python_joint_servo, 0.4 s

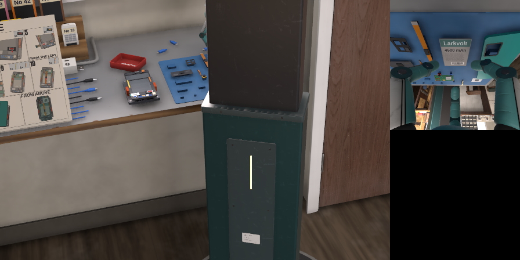R joints -23 29 59 34 -94 123, 412 199 57, -39 -20 -90, 2 -98 21, 70, tips 0 -43 151, 37 22 150, -37 22 151. Torso joints 821. Base. Camera -1395 -237 979, 80 24 -55, 26 -96 -5
arm.servo_j([-0.397, 0.511, 1.028, 0.589, -1.648, 2.145])
arm.gripper.move(0.070)
arm.move_thumb(0.000, -0.043, 0.151)
arm.move_index(0.037, 0.022, 0.150)
arm.move_middle(-0.037, 0.022, 0.151)
torso.move(0.821)
base.move(0.000, 0.000, 0.000)

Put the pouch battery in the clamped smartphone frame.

arm.servo_j([-0.398, 0.517, 0.940, 0.586, -1.578, 2.097])
arm.gripper.move(0.069)
arm.move_index(0.037, 0.021, 0.151)
arm.move_middle(-0.037, 0.021, 0.151)
